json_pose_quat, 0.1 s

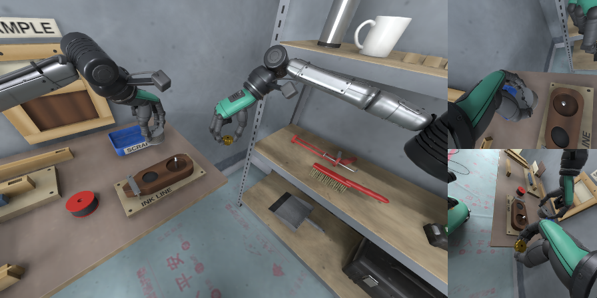R 574 -145 115, -1 1 -100, 2 100 1, 23, tips 15 27 124, 24 65 125, 6 64 125, -10 43 56, -22 42 51. L 632 54 124, 0 1 -100, -94 35 1, 47, tips 15 -15 125, 24 -76 125, 7 -77 125, -10 -41 58, -21 -41 52. Base. Camera 214 -23 393, 73 -23 -64, -24 -97 7
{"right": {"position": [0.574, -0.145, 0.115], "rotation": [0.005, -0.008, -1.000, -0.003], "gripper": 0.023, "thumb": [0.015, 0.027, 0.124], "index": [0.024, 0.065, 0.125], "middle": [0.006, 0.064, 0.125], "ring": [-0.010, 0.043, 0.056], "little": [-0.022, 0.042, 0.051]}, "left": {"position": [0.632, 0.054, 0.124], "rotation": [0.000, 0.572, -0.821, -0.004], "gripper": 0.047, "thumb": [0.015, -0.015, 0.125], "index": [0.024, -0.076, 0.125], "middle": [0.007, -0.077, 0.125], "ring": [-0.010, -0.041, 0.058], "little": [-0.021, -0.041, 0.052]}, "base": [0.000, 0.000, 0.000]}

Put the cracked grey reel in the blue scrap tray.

{"right": {"position": [0.573, -0.146, 0.116], "gripper": 0.008, "thumb": [0.017, 0.044, 0.119], "index": [0.022, 0.057, 0.123], "middle": [0.006, 0.057, 0.122], "ring": [-0.010, 0.044, 0.055], "little": [-0.021, 0.042, 0.051]}, "left": {"position": [0.673, 0.088, 0.120], "rotation": [-0.001, 0.598, -0.802, -0.002], "gripper": 0.032, "thumb": [0.016, -0.033, 0.122], "index": [0.023, -0.067, 0.124], "middle": [0.007, -0.068, 0.123]}}
